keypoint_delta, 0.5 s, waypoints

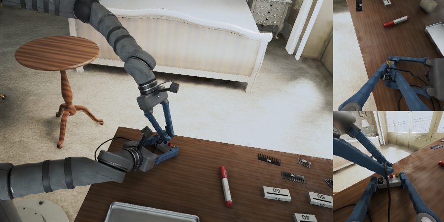R 37 611 626, 57 38 73, 79 0 -61, 69. L 46 576 638, 41 86 -31, -61 0 -79, 6. Camera 634, 4 60 80, 100 -7 0

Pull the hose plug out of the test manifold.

R500505500507503493491503505 L492506507503500506495500495
